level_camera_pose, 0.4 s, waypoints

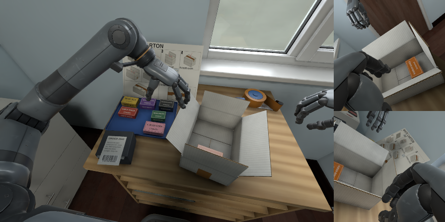R 400 317 244, -13 98 13, -73 -18 66, 14, tips 17 32 123, 25 61 125, 6 62 124, -14 62 121. L -1 325 340, 3 100 -4, -97 4 23, 96, tips 17 17 120, 29 -105 124, 6 -110 123, -18 -111 119. Base. Camera 560, 0 74 67, 100 0 0
R600579311487598513427482566014t500500500i500500500m500500500r500500500 L500581335503600496403504523096t500500500i500500500m500500500r500500500 B500500500

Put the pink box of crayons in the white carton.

Rt499499501m500500501 L488594342503600496403503522096i500496498
